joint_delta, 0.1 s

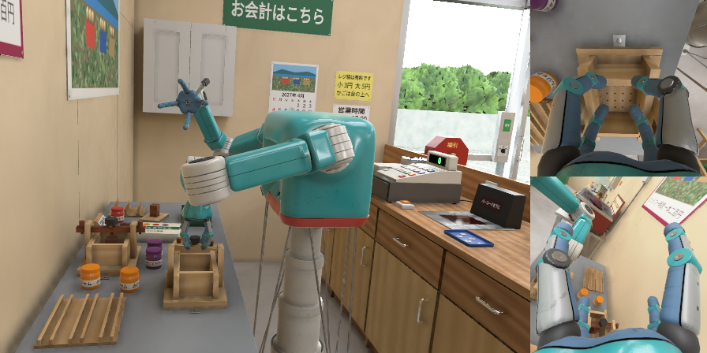R joints 38 53 1 124 114 -55 79, 392 -156 1277, 21 98 -7, 97 -21 -13, 126, tips 0 -73 123, 72 0 123, 0 72 123, -72 0 123. L joints 72 33 -78 114 -106 87 -40, 346 75 900, 1 2 -100, -70 -71 -2, 45, tips 0 30 123, 29 0 123, 0 -28 123, -29 0 123. Torso joints 482. Base. Camera 389 1289 1332, -18 -97 -19, -98 17 6

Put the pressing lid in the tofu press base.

R501500499500499501501500 L516554526546524522532501t500500501i501500500m500500500r499500500 B500500500
